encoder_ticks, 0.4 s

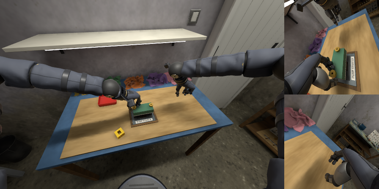R joints -63 147 53 98 81 -90 131, 566 -266 148, 0 0 -100, 33 -94 0, 36, tips 15 22 124, 24 72 125, 6 72 125, -10 40 66, -21 39 60. L joints 114 31 -123 116 69 -36 53, 490 32 121, 0 1 -100, -71 70 1, 30, tips 15 -24 125, 23 -69 125, 6 -69 125, -10 -41 64, -22 -40 57. Torso joints 641. Base. Head -2 43. Camera 133 -2 557, 73 -2 -69, -3 -100 0
1328,3719,2649,3164,2968,1027,3533,36,15,22,124,24,72,125,6,72,125,-10,40,66,-21,39,60,3346,2401,649,3365,2836,1637,2652,30,15,-24,125,23,-69,125,6,-69,125,-10,-41,64,-22,-40,57,641,0,0,2048,2026,2540

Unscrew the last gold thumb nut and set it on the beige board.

1327,3721,2648,3163,2968,1027,3534,36,15,22,124,24,73,125,6,71,125,-10,40,66,-21,39,59,3257,2448,739,3269,3199,1653,2001,29,15,-25,125,23,-68,125,6,-69,125,-10,-41,65,-21,-40,59,642,0,0,2048,2026,2540
